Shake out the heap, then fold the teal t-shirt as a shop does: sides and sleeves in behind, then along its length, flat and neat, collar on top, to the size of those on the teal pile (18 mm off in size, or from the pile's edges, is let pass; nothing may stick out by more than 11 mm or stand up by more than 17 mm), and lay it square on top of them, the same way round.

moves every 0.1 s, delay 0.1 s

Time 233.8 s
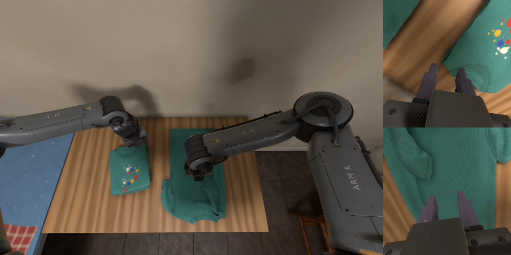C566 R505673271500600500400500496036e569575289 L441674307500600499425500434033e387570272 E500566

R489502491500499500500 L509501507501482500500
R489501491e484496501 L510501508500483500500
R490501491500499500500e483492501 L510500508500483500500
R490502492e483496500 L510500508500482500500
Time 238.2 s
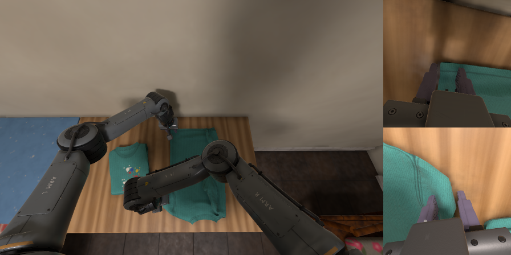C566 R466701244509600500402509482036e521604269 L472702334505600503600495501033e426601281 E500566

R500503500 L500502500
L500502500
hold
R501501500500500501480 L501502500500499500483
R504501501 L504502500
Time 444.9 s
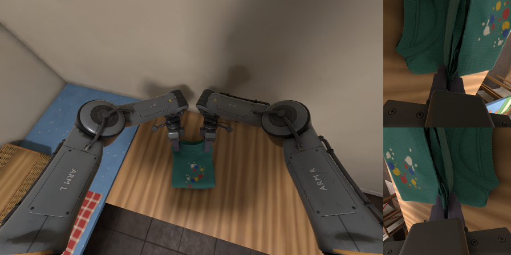C566 R519684301493582443500557582009e558582289 L482684301507582443500442418009e445581288 E500566

hold
hold
hold
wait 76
Le501493502
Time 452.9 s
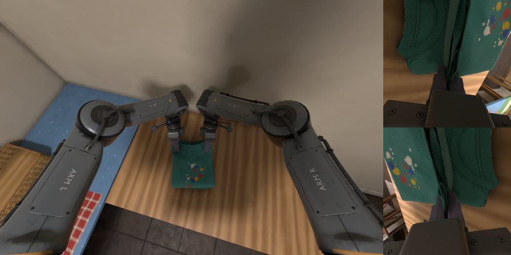C566 R519684301493582443500557582009e558582289 L482684301507582443500443418009e445581288 E500566

hold
R501501501 L501501501
R501503502 L501503503
R501505503499500500500 L501505503
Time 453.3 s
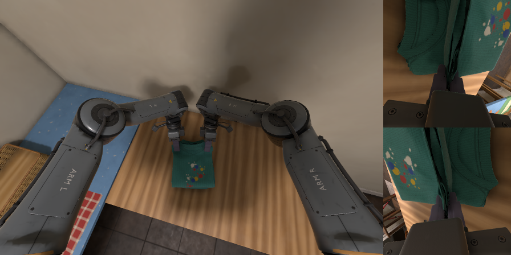C566 R519684301493582443500557582009e557582288 L482684302507582443500443418009e446580288 E500566

R501505503 L501505502
R501505503 L502505502499501500500
R501505503 L502505503
R502506503 L501506503
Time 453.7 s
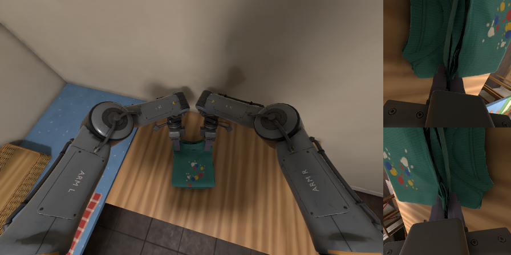C566 R520686303493581442500558581009e553584288 L483686303506581442499442419009e450583287 E500566

R501507503499499500500 L499506503
R500508503 L500507503
R500508503 L500507503499500500500
L500506502
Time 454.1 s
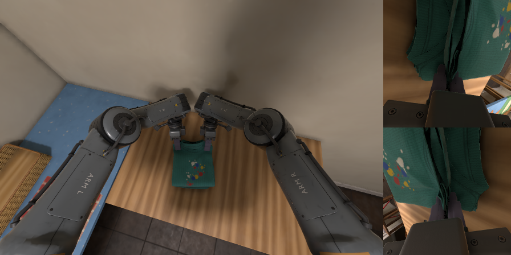C566 R520689303493580440499560580009e548588286 L483689304507580440500440420009e454586286 E500566

R501506502 L500505500501500500500
hold
L500503500
R501504501
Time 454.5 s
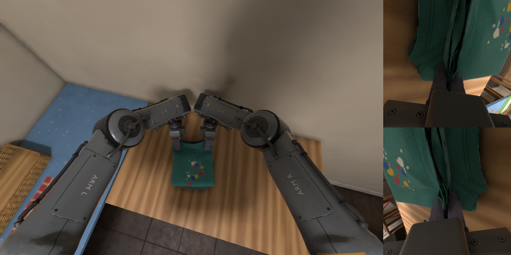C566 R520689304493580440499560580009e547588286 L483689304507580441500440420009e455586286 E500566

hold
hold
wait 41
R501505501502500500523 L500503500501500500523
hold
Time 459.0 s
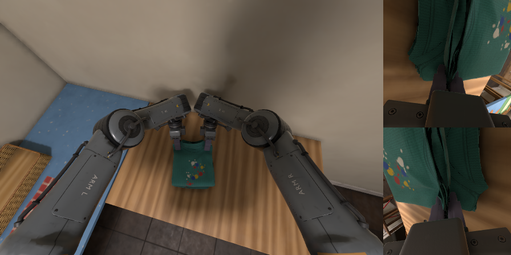C566 R520689304493580440499560580009e548588286 L483689304507580441500440420009e455586286 E500566

hold
hold
R500506501
R500506501501500500500
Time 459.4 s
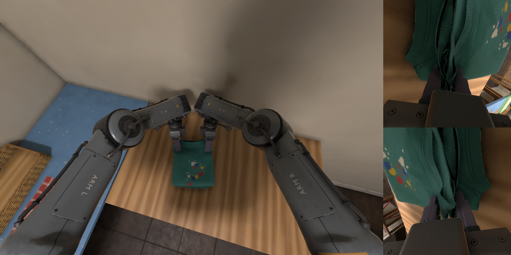C566 R520688304493580440500560580030e548587286 L483689303506580440500440420029e455586286 E500566

hold
hold
hold
hold
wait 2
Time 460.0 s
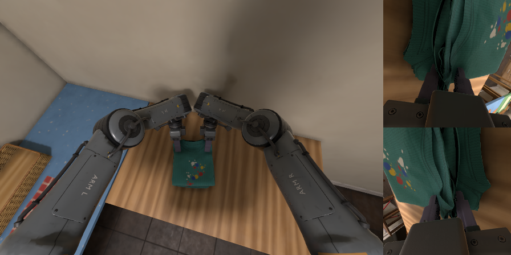C566 R520688304493580440501560580030e548587286 L483688303506579440500439420029e455586286 E500566

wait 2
R500506502
R501505505504500501500 L499504508505500499500
R501503511507500501500 L499503513508500499500
R501502514509500500500 L500501515509500499500
R501500513509500500500 L499499512509500500500
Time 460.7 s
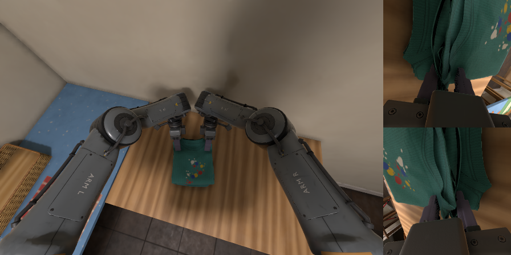C566 R520688306493583445501555584031e552586287 L483688306507583445500445417031e451584287 E500566

R501498513509500500500 L499497512508500500500
R500496513508500500500 L500495512508500500500e486495503
R500496512507500500500 L501496511507500500500
R500496511507500500500 L500497510507500499500
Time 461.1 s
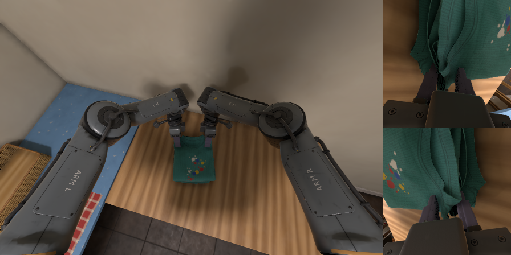C566 R520687312493590456501544590032e558582289 L483687311506589456500455410032e445581288 E500566

R500496511507500500500 L500496511507500499500
R499496510506500501500 L500496511506500500500
R500498507504500501500 L501498508504500500500
R500500503502500500500
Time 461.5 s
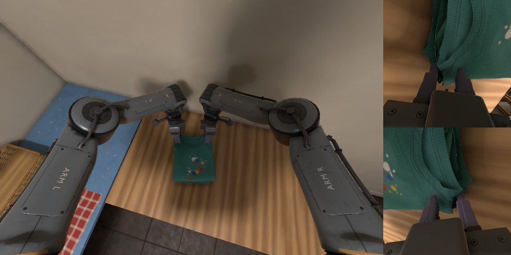C566 R520685316493593465501535594032e562580289 L483685316507593464500464407032e442578289 E500566

hold
hold
hold
hold
hold
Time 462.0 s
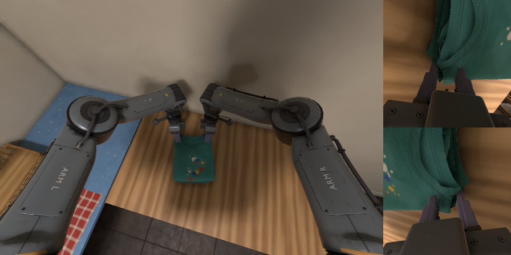C566 R520685317493594466501534594032e562579289 L483685316507593465500465406032e442578289 E500566

L500501499
hold
R501500499
hold
hold
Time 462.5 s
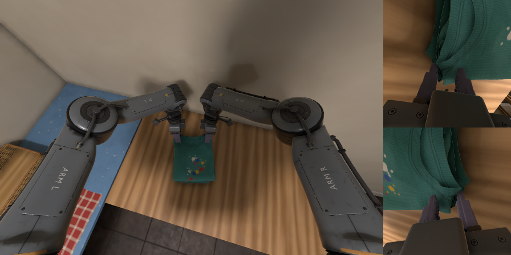C566 R520685316493594466501534594032e563579289 L483685316507593465500465406032e441579289 E500566

R500497504502500500518 L499497505503500500518
R500492508504500500500 L498493509506500500500
R500490509505500500500 L498491510506500500500
R501491507504500500500 L499491508505500500500
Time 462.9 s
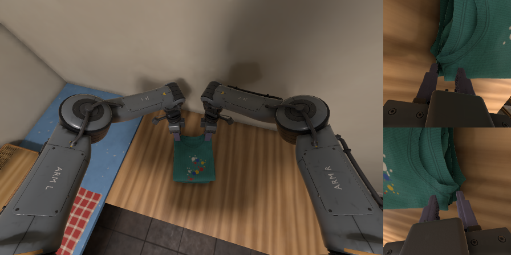C566 R520682319493595471501530596032e565577289 L482683319507595471500471404038e438576289 E500566

R502492506504500500500 L499491506504500500500
R501491506505500500500 L498491505504500500500
R502490503505500500500 L498490503505500500500
R502489500504500500500 L498489500504500500500
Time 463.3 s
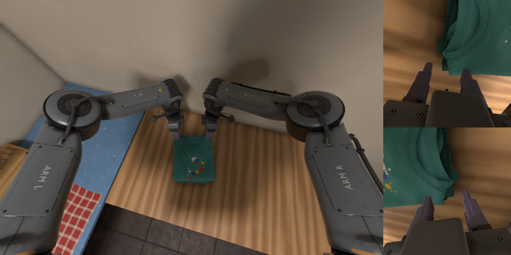C566 R521678321493597477501523597050e570573289 L482678321507597478500478403050e433572289 E500566

R501488499504500500500 L499488499504500500500
R502488498504500500500 L499487499505500500500
R502487499505500500500 L498487499504500500500
R501487498505500500500e512486499 L498488498504500500500
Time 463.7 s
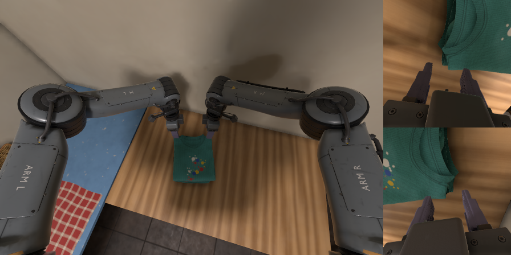C566 R522673321493599484501516599050e576569289 L481673321507599484500484401050e427567289 E500566

R501488494503500500500 L499488494504500500500
R502489489502500500500 L499489488502500500500
R502490487502500500500 L498489487502500500500
R501490487502500500500 L499489487502500500500e490490497
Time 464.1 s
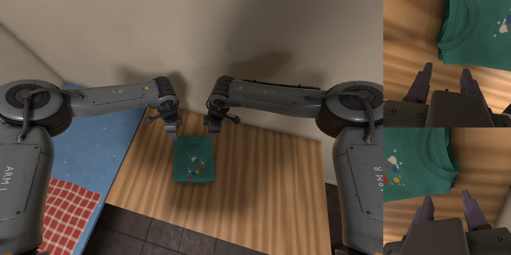C566 R522667317493599489501511599050e582564288 L480667317507599489500489401050e421563288 E500566

R501489487502500500500 L499489487502500500500e491490497
R502489487502500500500 L498490487502500500500e489490497
R501489486502500500500 L498490487502500500500e490491497
R501489487502500500500 L499488488502500500500e491492497
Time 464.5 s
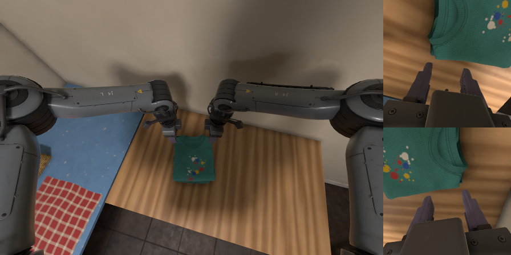C566 R523663311493599493501508600050e587561286 L480663311507600493500493400050e417560286 E500566

R502490487502500500500 L498490487502500500500
R502489487502500500500 L498490486
R501489487502500500500 L499489487502500500500
R501490489 L499489488
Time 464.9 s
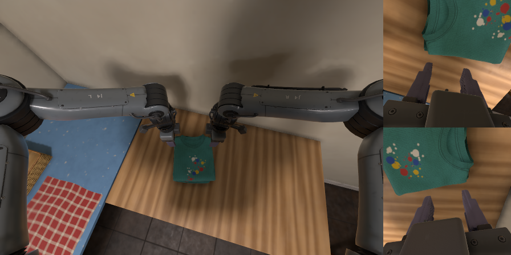C566 R524658305493600496501504600050e591558284 L479658305507600496500496400050e412557285 E500566

R501494493 L499494493501500500500
R500498498
R500500499500500500500 L500500500
R500500500
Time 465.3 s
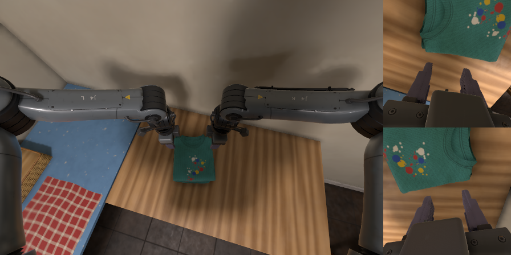C566 R524657303493600496501504600050e592558284 L479657303507600497500497400050e411556284 E500566

R500501498500500500464 L500501498500500500464
R499505488 L503505488
R498510477 L505510476499500500500
R498513472500499501500 L506513471499500499500
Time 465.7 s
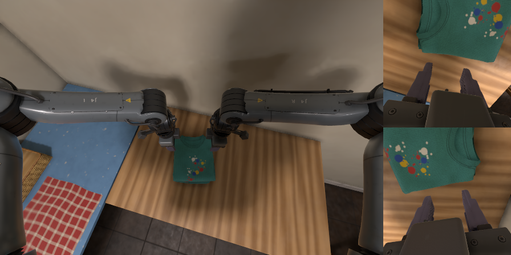C566 R523659298493600496501504600046e593559284 L480659298507600497500497400050e411558284 E500566

R498513472 L506512472
R497512472499500501500 L506512472499501499500e502508501
R497512472e500508500 L506512472e505507502
R498512472 L506512472499500500500e506508503
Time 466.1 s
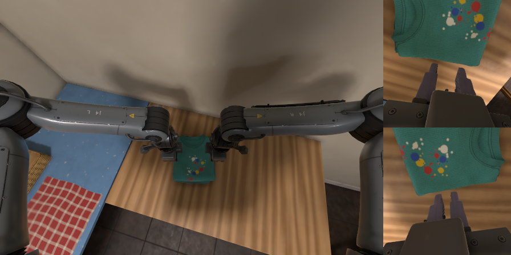C566 R522664285492600496500504600014e594563284 L483664285508600496499496400019e411561285 E500566

R498513473 L506513473
R497517477 L504517477
R497521480 L503521480500500499500
R497522483501500501500 L503522483501500499500
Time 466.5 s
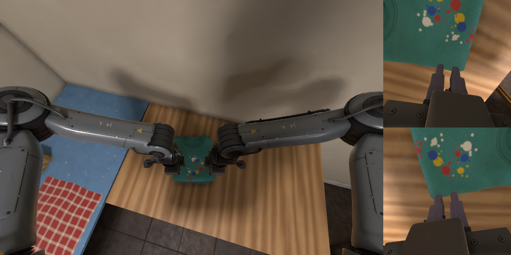C566 R521673275492600496500504600014e592570285 L485672275509600495500495400014e414569286 E500566

R497520485 L502520485
R499512491 L502512490501500500500
R499504498 L500504497
hold
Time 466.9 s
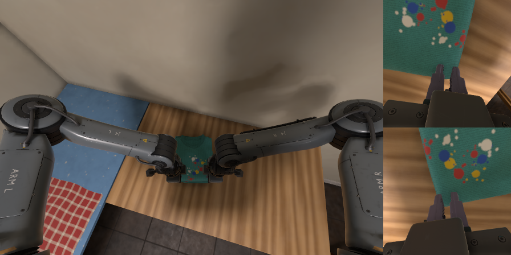C566 R520678270491600497500503600014e591575285 L485678270509600497499497400014e416574286 E500566

hold
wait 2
L500499501
R500499501
L500500501
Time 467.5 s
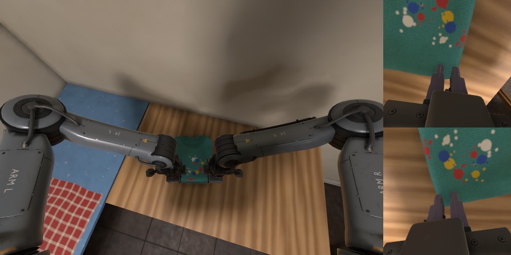C566 R520678270491600497500504600014e591575285 L485678271509600497500497400014e416573286 E500566

hold
hold
hold
R500503500 L500503500
R500507500 L500506500
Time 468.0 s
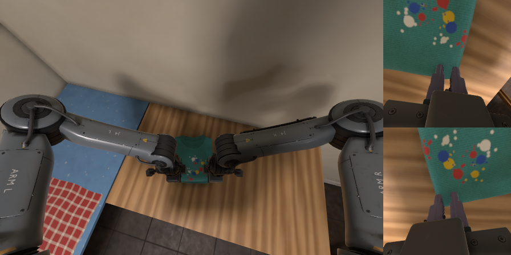C566 R520678271491600497500503600014e591575284 L485678271509600497500497400014e416574286 E500566

R500508499 L500508500
R500508499 L500508500
R500508500 L500508500
R500508500 L500508500
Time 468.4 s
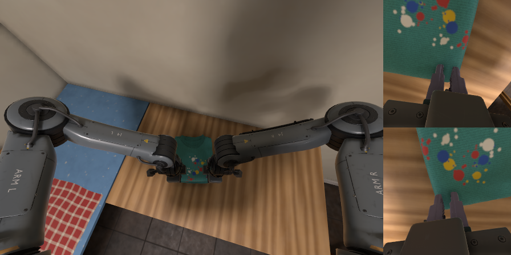C566 R520682271491600496500504600014e591578284 L485682271509600497500497400014e416576286 E500566

R501508500 L500508500
R501508500 L500508500
R500508500 L500508500
R499508500 L500508500
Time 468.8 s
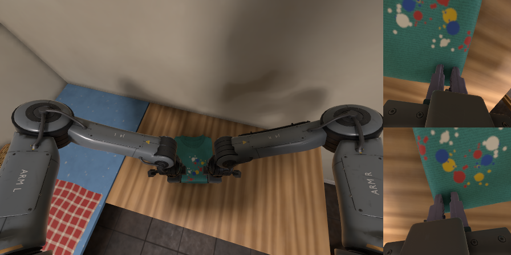C566 R521685271491600497500504600014e590580284 L485685271509600497499497400014e417579286 E500566

R500508500 L500508500
R500507500 L500508500
R500507500 L500508500
R500508500 L500507500
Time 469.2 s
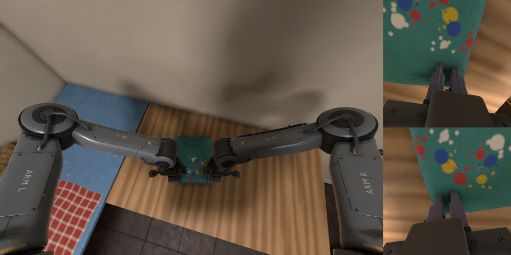C566 R520689271491600496500504600014e590582284 L485689271509600497499497400014e417581285 E500566

L499505499
R501504500
hold
hold
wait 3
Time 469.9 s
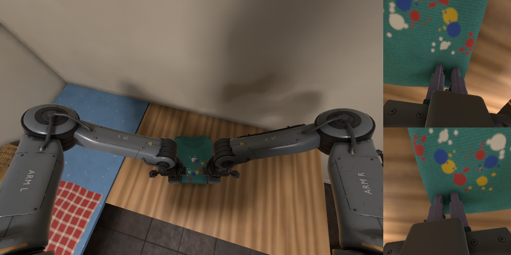C566 R520689271491600497500504600014e590583284 L485689271509600497499497400014e417582285 E500566

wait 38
R500499500 L500499500
R500495500 L499495500
R501492500 L499492500
R500489500e499490502 L500489500e501491501
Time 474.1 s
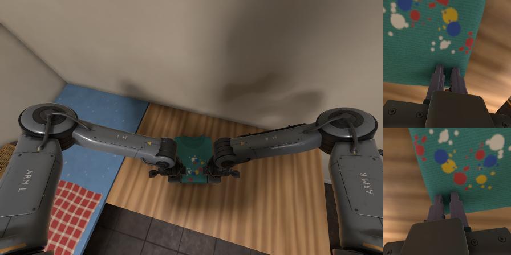C566 R520687271491600496500504600014e590581284 L485687271509600497500497400014e417580285 E500566

R500489500 L501489500e501489502
R500489500 L500489500
R500489500 L500489499
R500489500 L500489500
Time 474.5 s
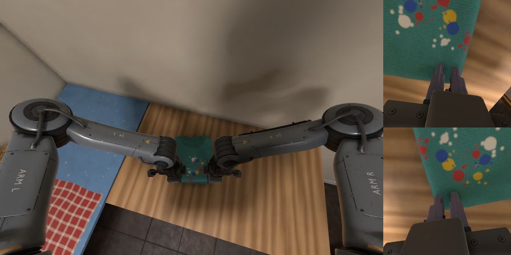C566 R520682271491600497500503600014e591577284 L485682271509600497500497400014e416576286 E500566

R500490500 L500489500
R500490500 L500490500
L500494500
R500499500
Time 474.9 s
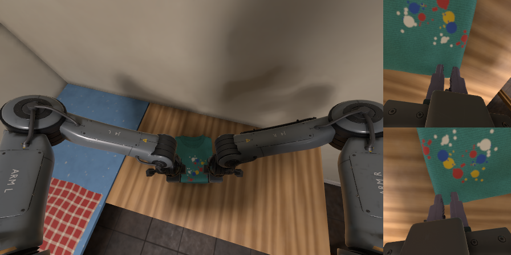C566 R520678271491600497500503600014e591575284 L485678271509600497500497400014e416573286 E500566

hold
hold
R500500500
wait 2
R507496501 L507501499500500501500
R515492503 L514502499
R520491504500500499500 L518502499500500501500
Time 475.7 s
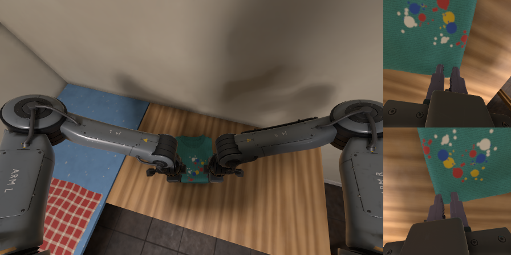C566 R522677271491600497500504600014e595573283 L487678271508600497500497400014e420574287 E500566

R518492504 L516502499500500502500
R517492503 L515502499
R517491503 L516503499500500501500
R515490505 L514504499500500502500
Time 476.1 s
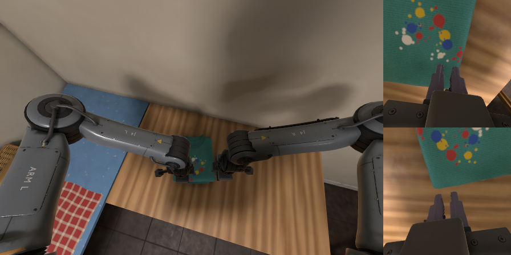C566 R531673273492600497500504600014e603570279 L495679270506600496500497400014e428576288 E500566

R514489505 L513505500501500502500
R514489505e513487492 L512507499e518502501
R513490505 L511507499501500501500e517504500
R509492504 L507506500e510504500
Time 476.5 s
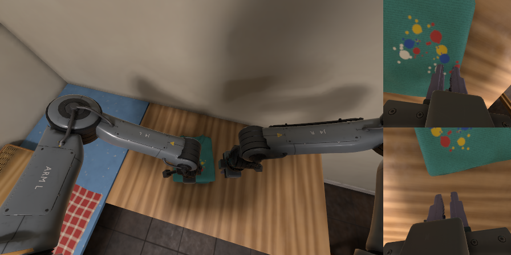C566 R537668275491600497500503600014e609565276 L500682270503600497500497400014e436578289 E500566

R504495502 L502507500
R501497502 L499507500
R502497502 L500506500
R503497502 L501506500
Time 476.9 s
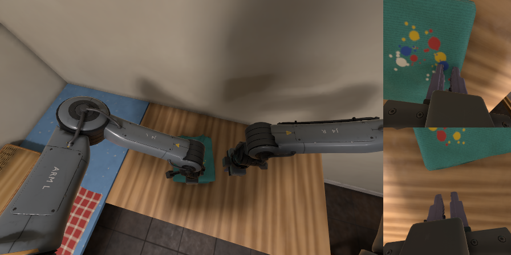C566 R539665276492600497500503600014e611563275 L501684270503600498500498400014e438579289 E500566

R502497502 L501506500
R501497502 L500505500
R501497502 L500505500
R501497502 L500505500
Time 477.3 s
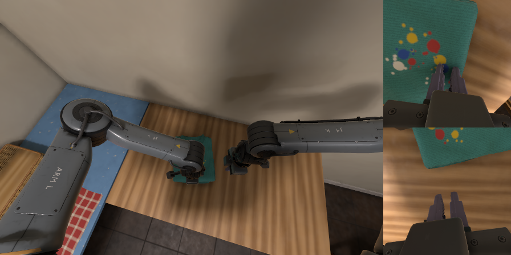C566 R540664277492600496500504600014e611562274 L502687270503600498500498400014e438581288 E500566

R501497501 L500505500
R501497501 L500504500
R502497501 L500504500
R502497501 L500505500
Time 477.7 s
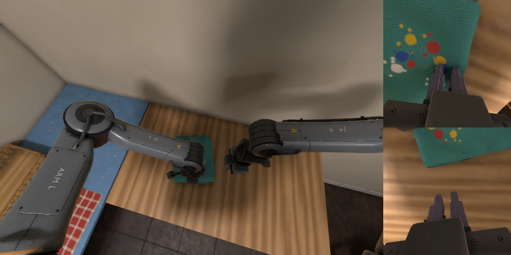C566 R540663277492600497500503600014e612561273 L502689270503600498500498400014e438582288 E500566

R501498501 L500505500
R500499501
hold
hold
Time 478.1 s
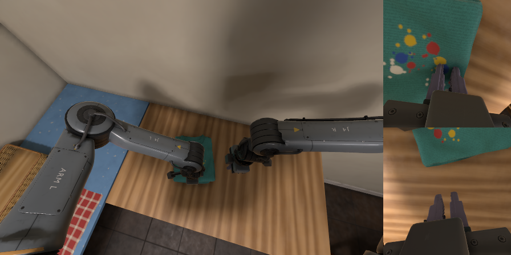C566 R541662278492600497500503600014e613561273 L502690270503600498500498400014e438583288 E500566

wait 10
L500496499
L500489499
L499486500500500499500
L499485500
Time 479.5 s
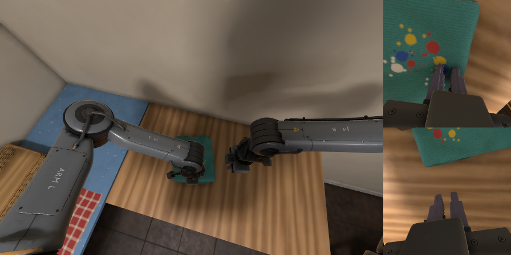C566 R541662278492600497500504600014e612561273 L502686270503600498500498400014e437581288 E500566

R500500500 L500484500
L501486499
L500492500
hold
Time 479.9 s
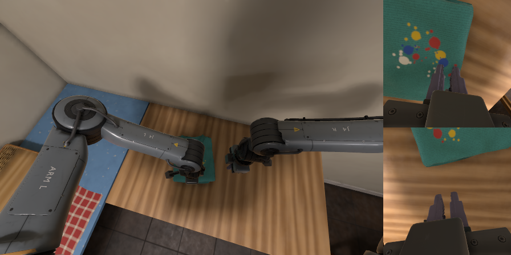C566 R541662278492600497500503600014e613561273 L502680270504600498500498400014e436577289 E500566

hold
L500500500
R500499500500500500540 L499498501500500500540e499494501
R498496502500500500540 L492490504500500500540
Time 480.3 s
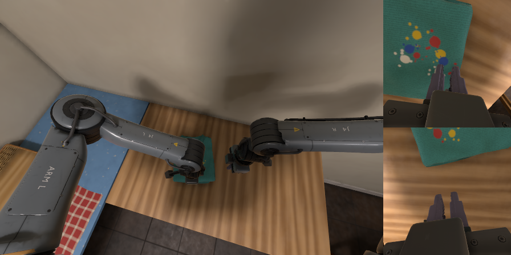C566 R541662278492600496500504600014e613561273 L501680270504600498500498400014e436576289 E500566

R497493505500500499540 L486481508500500499540
R496492507500499499540 L482477510499500499540
R495492506500499500540 L482477510499500499540
R496492505500500500540 L483477509499500499540
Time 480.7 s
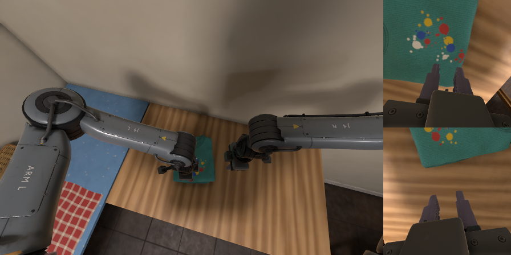C566 R539658280492600497500503600046e611559274 L494670274505600498500498400041e426569288 E500566

R496492505500500499540 L483477509499500499540
R496492506500500499534 L483478509499500499540
R496491506 L482478510
R495490507 L481479512e478481492
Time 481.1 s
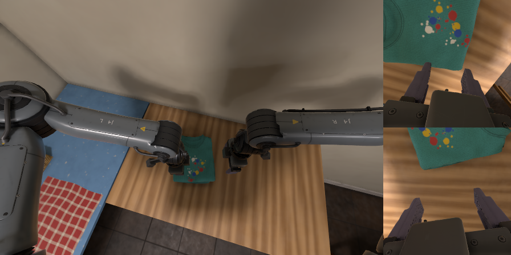C566 R538655283493600497500503600094e609556275 L486660278507600496500496400061e414562286 E500566

R494490508 L481481514e479482492
R495489507 L480482515
R495489508 L480482515
R495490507 L480482515
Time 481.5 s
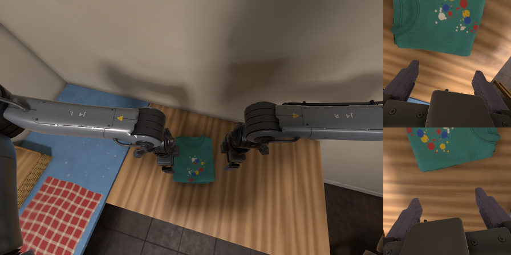C566 R535650286493600497500503600094e607554276 L478652284507600496500496400094e405555282 E500566

R494489507 L481482514
L489489509
R499498501
hold
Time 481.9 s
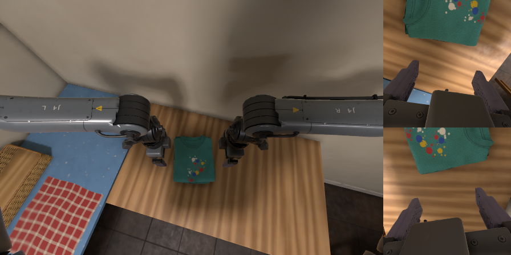C566 R534647288493600496500504600094e605552277 L472647288507600496500496400094e400552279 E500566

R500500500
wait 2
L499501499
hold
R500501500
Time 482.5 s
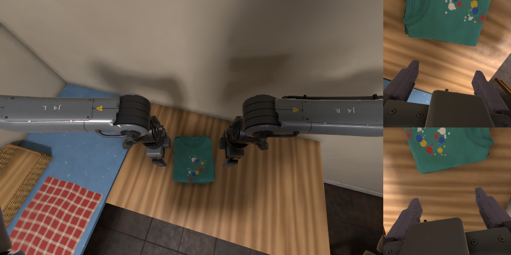C566 R533647288493600497500503600094e605552277 L472647288507600496500496400094e400553279 E500566

hold
hold
hold
R496509507500500500460 L504510499500500500460
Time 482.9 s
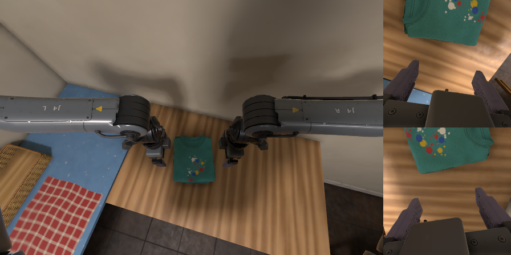C566 R534647288493600497500503600094e605552277 L472647288507600496500496400094e400553279 E500566

R491519515501500500460 L508519498501500500460
R489523517501500499460e481510512 L509522497501500500460
R489522518e481509511 L509522496
R489521518501501500460e484512509 L508522497e512511506
